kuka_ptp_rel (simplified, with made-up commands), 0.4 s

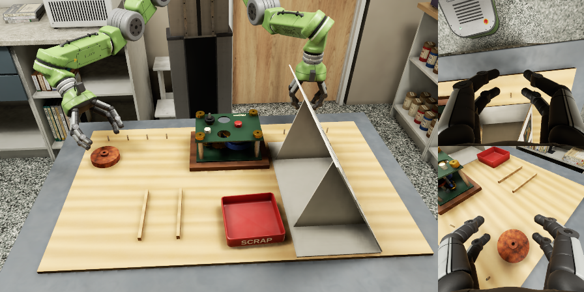R joints 40 -17 69 42 82 -103 42, 543 -339 104, 58 50 -64, 64 -77 -2, 86, tips 19 -54 148, 18 48 148, -18 48 148, -18 -48 148. L joints 16 -33 83 53 47 -130 -73, 432 300 80, 0 0 -100, 23 97 0, 40, tips 19 28 146, 18 -28 147, -18 -28 146, -18 28 147. Torso joints 792. Base. Camera 1405 -113 698, -78 10 -61, 14 99 -2

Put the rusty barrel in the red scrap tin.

R: PTP_REL {A1 0.51, A2 1.29, A3 -2.01, A4 -1.05, A5 -0.27, A6 1.02, A7 -2.13}
R: GRIP(104.3)
L: PTP_REL {A1 -0.07, A2 0.00, A3 0.02, A4 -0.02, A5 -0.02, A6 -0.01, A7 0.07}
